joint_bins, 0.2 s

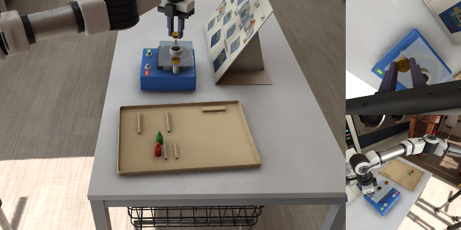R joints -6 93 -97 56 -84 87 -166, 800 367 131, 0 0 -100, 73 -68 0, 25. Torso joints 596. Base. Camera 534 -769 750, 17 75 -64, 98 -22 0

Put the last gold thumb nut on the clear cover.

128 127 128 128 128 127 130 0 128 128 128 128
